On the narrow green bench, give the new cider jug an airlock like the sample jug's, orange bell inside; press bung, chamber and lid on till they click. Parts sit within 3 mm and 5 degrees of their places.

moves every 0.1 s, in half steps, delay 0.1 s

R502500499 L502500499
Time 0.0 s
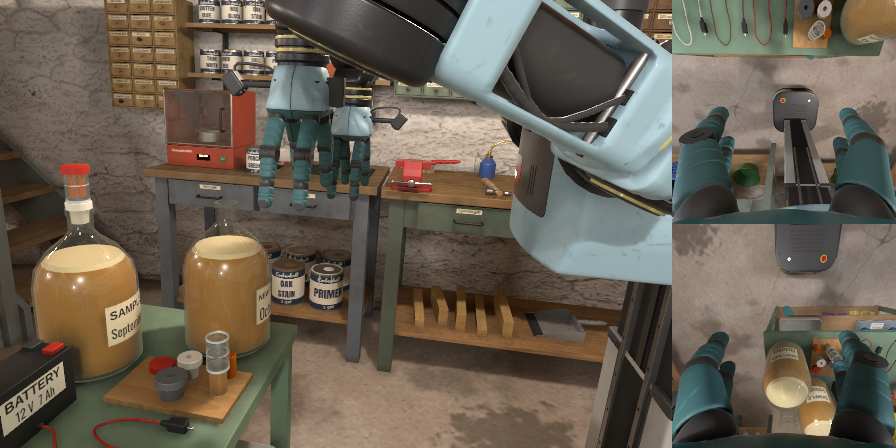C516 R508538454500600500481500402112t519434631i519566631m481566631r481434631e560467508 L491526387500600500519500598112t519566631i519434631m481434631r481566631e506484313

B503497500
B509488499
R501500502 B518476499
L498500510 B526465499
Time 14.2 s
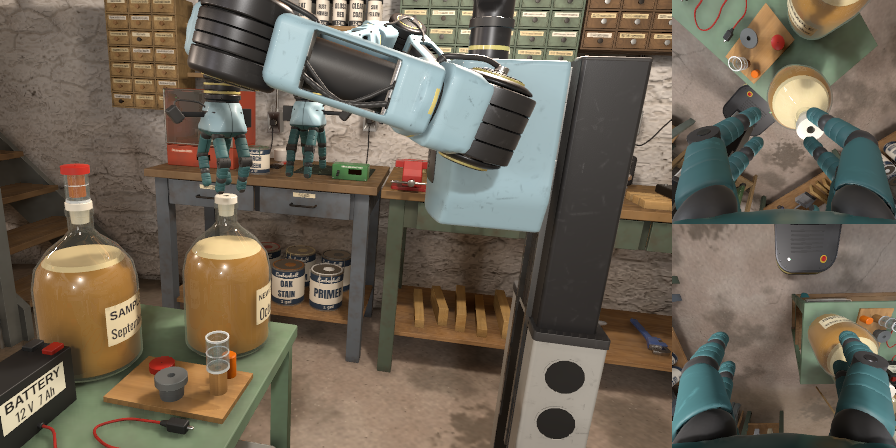C516 R487538500500600500479500402112t519434631i519566631m481566631r481434631e540467553 L454538449499600500443499582046t519531631i519469631m481469631r481531631e477487378

L520510372499462498500
L519522379499460498500
L518546393499458498500
L515570413497458499500
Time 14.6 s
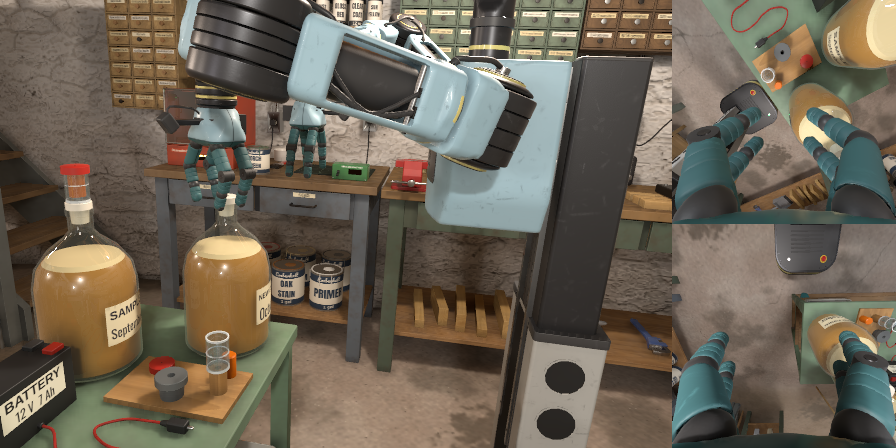C516 R487538499500600500479500402112t519434631i519566631m481566631r481434631e540467553 L457541428499600501426499567046t519531631i519469631m481469631r481531631e482489357

L511596440496458497500
L507614462496460497500e508538477
L504624482499464498500e499538494
L503626494500466500500
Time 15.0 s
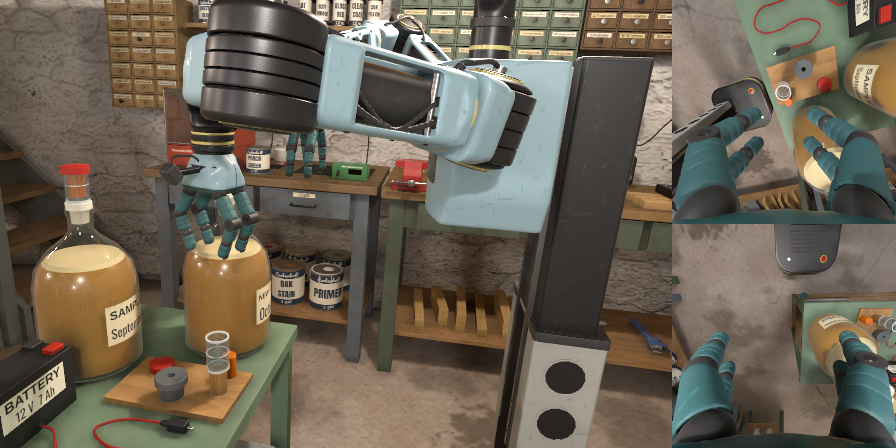C516 R487538499500600500479500402112t519434631i519566631m481566631r481434631e540467553 L458557418500600500411500547046t519531631i519469631m481469631r481531631e487495347

L504626498501472502500
L504620500501476502500
L504598500
L503572501
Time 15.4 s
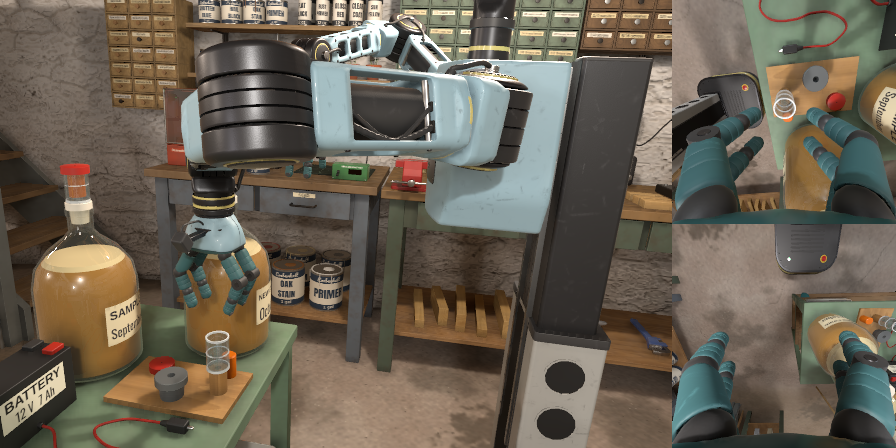C516 R487538499500600500479500402112t519434631i519566631m481566631r481434631e540467553 L459579417501600500405501531046t519531631i519469631m481469631r481531631e486503348

L503540501501498502500
L502518499
L502504499
hold
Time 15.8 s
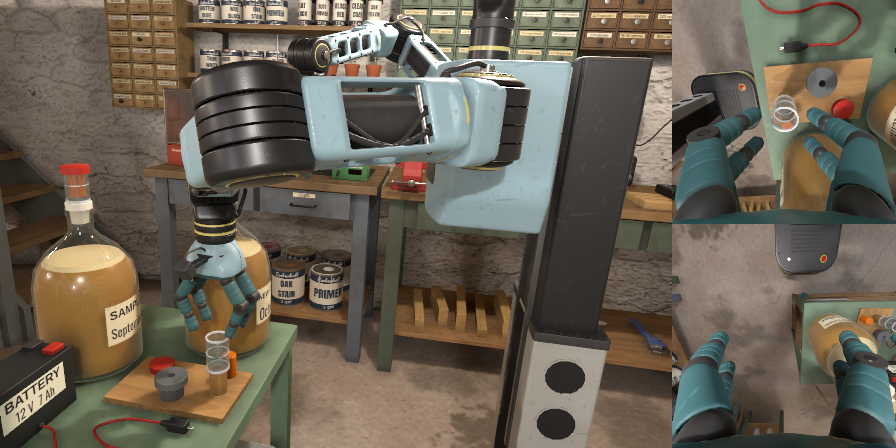C516 R487538499500600500479500402112t519434631i519566631m481566631r481434631e540467553 L459587417500600500404500529046t519531631i519469631m481469631r481531631e485507349

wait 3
L501500502
hold
hold
L503498501
hold
hold
L502516499t500495500i500504500m500504500r500495499
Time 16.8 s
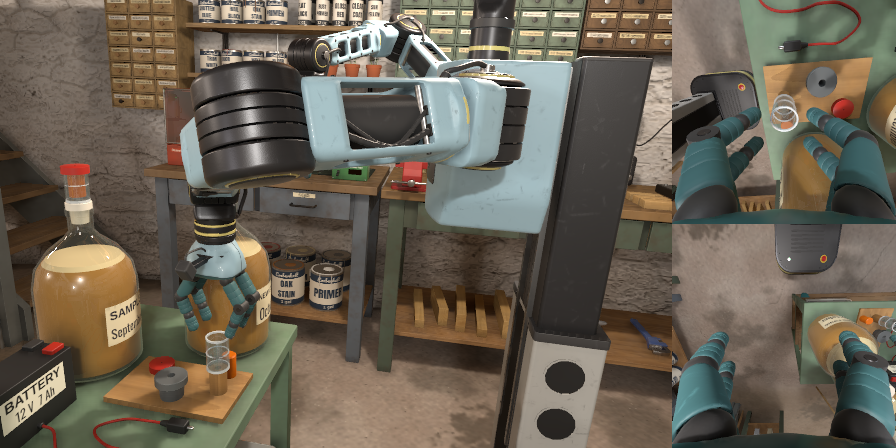C516 R487538499500600500479500402112t519434631i519566631m481566631r481434631e540467553 L459587417500600500404500529046t519531631i519469631m481469631r481531631e485507349

L502532499
L502546499i500504501m500504501r500495500
L499548498t500496500i500504500m500504500r500495500
L500540500t500496500i500505500m500504500e493512513
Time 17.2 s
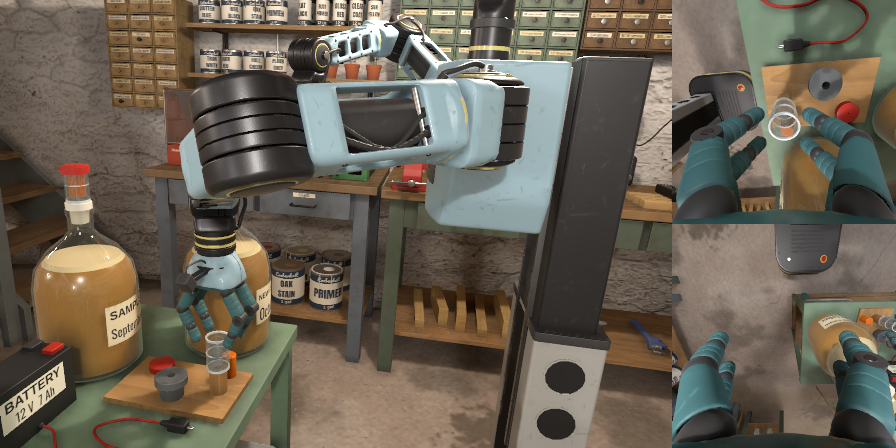C516 R487538499500600500479500402112t519434631i519566631m481566631r481434631e540467553 L459592417500600500404500529038t519526631i519472631m481472631r481526631e484509350

L500528500t500496500i500505500m500505500r500495500
L502514499t500496500i500505500m500505500r500495500
Lt500496500i500505500m500505500
Lt500496500i500505500m500505500r500496500
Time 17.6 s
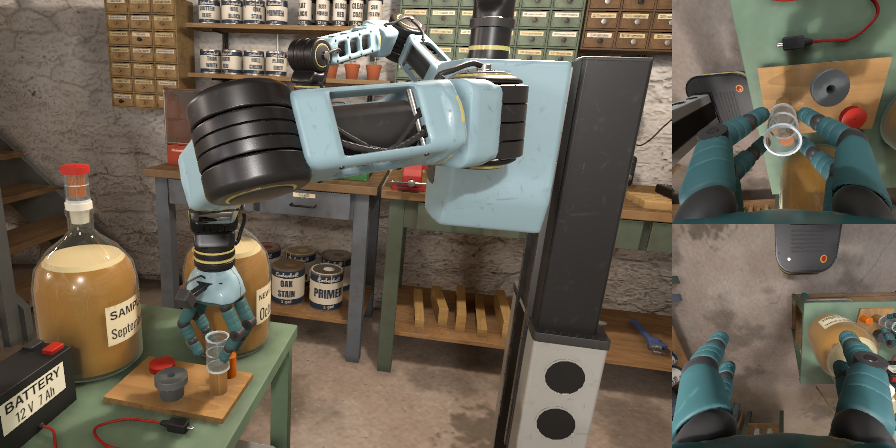C516 R487538499500600500479500402112t519434631i519566631m481566631r481434631e540467553 L458597417500600500404500529027t519521631i519478631m481478631r481521631e483511352

Lt500496500i500505500m500505500r500496500
Lt500496500i500505500m500504500r500496500
Lt500496500i500505500m500504500r500496500
Lt500496500i500505500m500505500r500496500
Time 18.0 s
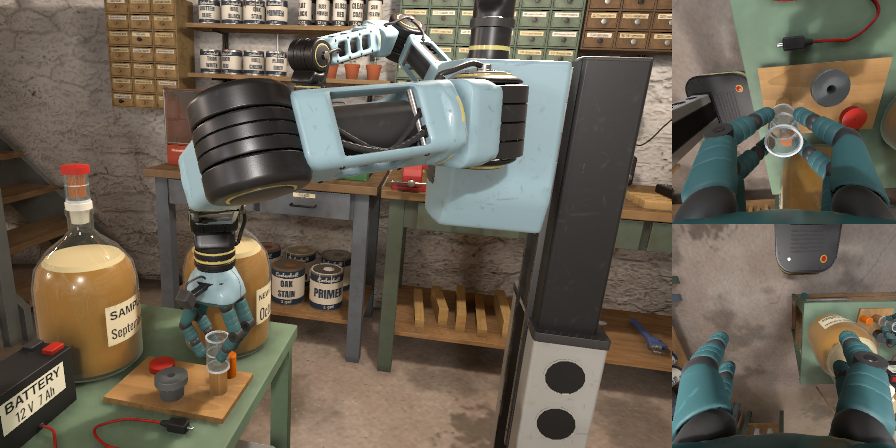C516 R487538499500600500479500402112t519434631i519566631m481566631r481434631e540467553 L458597417500600500404500529018t519517631i519483631m481482631r481517631e483511352

L503496501t499500500i500501500m500501500r500499500
L503476501t500493497i500513495m500512495r500488495
L502454499t500485493i500524488m500523489r500477489
L502430499
L502416499
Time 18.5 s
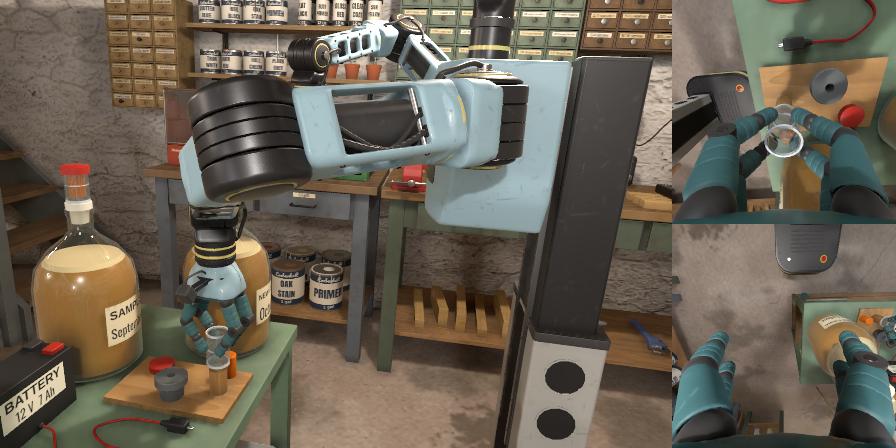C516 R487538499500600500479500402112t519434631i519566631m481566631r481434631e540467553 L458594417500600500404500529011t519514630i519486631m481487630r481513630e484509351

L503398501500498500500t499486494i500524488m500522489r500476488
L501382502499494498500t499484492i500526485m500524486r500473485
L500370500499488498500t499483492i500527484m500525486r500472484e508450494
L502366499499484498500e509446495
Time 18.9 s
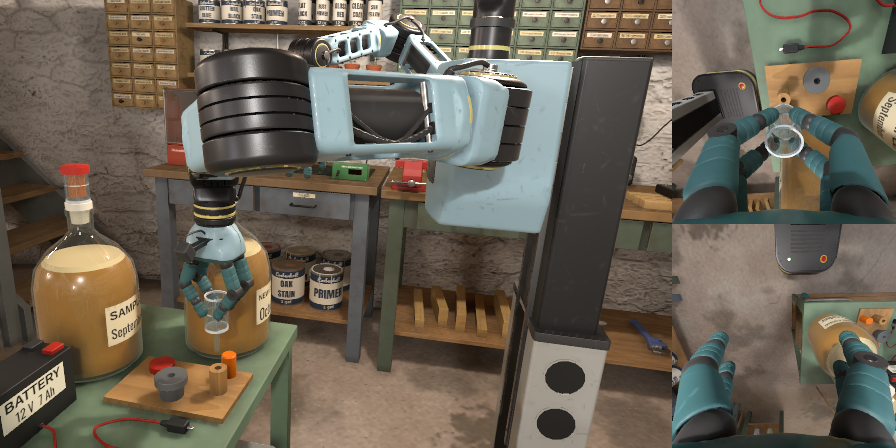C516 R487538499500600500479500402112t519434631i519566631m481566631r481434631e540467553 L458577417499600501404499528009t520512629i519487630m481488630r481513630e486503348

L503364501499480498500
L503364501499480498500
L500364504499478498500
L499364512499478498500
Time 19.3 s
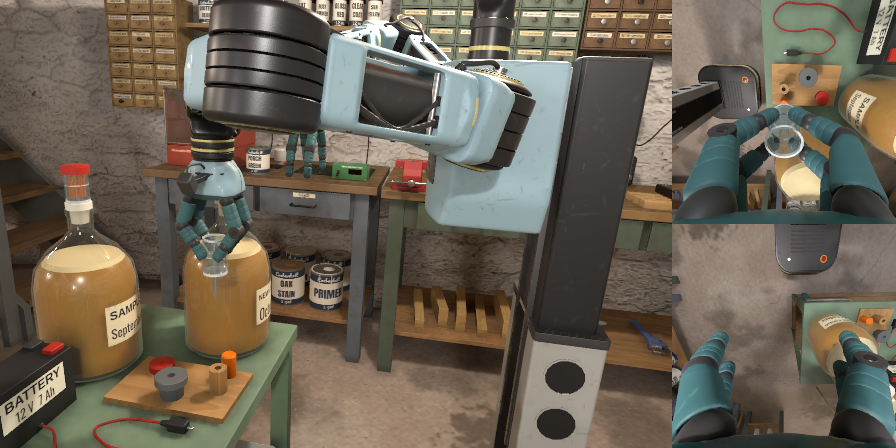C516 R487538499500600500479500402112t519434631i519566631m481566631r481434631e540467553 L458554417500600500402500518008t520512629i519487630m481488630r481513630e488495346

L497370533499474498500
L496382556500472500500
L491406586500472500500e471442586
L489432608500474500500e466450606
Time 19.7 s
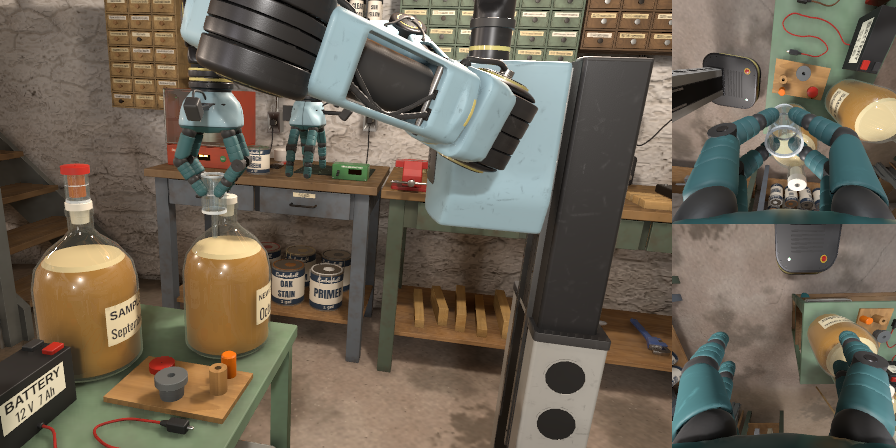C516 R487538499500600500479500402112t519434631i519566631m481566631r481434631e540467553 L458532422500600500400500503008t520512629i519487630m481488630r481513630e486486351

L487460625500478500500
L486482632500478500500
L484496633501480502500
L486504627501480502500
